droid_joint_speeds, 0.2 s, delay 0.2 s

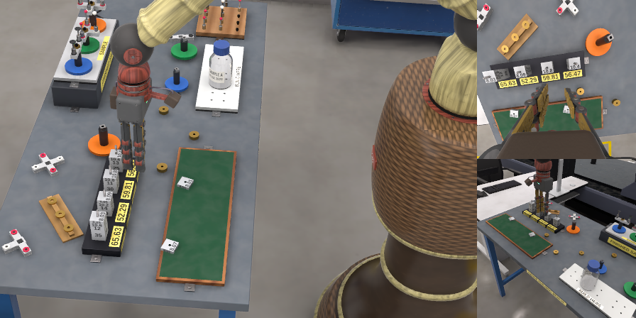R joints -9 42 20 70 0 47 17, 730 117 110, 1 0 -100, -14 -99 0, 37. Torso joints 212. Camera 529 1379 1231, -1 -75 -66, -100 -3 4

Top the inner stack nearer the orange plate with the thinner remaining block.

[0.02, -0.24, 0.23, 0.39, 0.01, -0.37, 0.32, 0.72, 0.000]
